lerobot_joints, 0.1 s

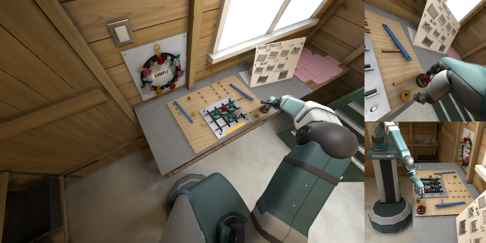R joints -31 55 73 14 0, 666 378 898, 0 0 -100, 86 52 0, 32, tips 15 15 124, 15 79 125, 6 44 74. Torso joints 654. Base. Head 63 63. Camera -31 229 1585, 21 41 -89, 89 -45 0
{"j1.pos": -30.8, "j2.pos": 55.4, "j3.pos": 73.3, "j4.pos": 14.3, "j5.pos": -0.4, "grip.pos": 33, "thumb_x.pos": 14.5, "thumb_y.pos": 14.8, "thumb_z.pos": 124.3, "index_x.pos": 15.0, "index_y.pos": 79.0, "index_z.pos": 125.1, "middle_x.pos": 6.5, "middle_y.pos": 43.9, "middle_z.pos": 74.1, "t1.pos": 653.7, "forward.pos": 0.0, "left.pos": 0.0, "turn_left.pos": 0.0, "pan.pos": 63.0, "tilt.pos": 62.9}

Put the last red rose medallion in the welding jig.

{"j1.pos": -30.7, "j2.pos": 55.8, "j3.pos": 72.9, "j4.pos": 14.4, "j5.pos": -0.5, "grip.pos": 33, "thumb_x.pos": 14.7, "thumb_y.pos": 14.5, "thumb_z.pos": 124.3, "index_x.pos": 15.0, "index_y.pos": 79.2, "index_z.pos": 125.1, "middle_x.pos": 6.5, "middle_y.pos": 43.9, "middle_z.pos": 74.2, "t1.pos": 653.7, "forward.pos": 4.4, "left.pos": 0.0, "turn_left.pos": 0.0, "pan.pos": 62.9, "tilt.pos": 62.9}
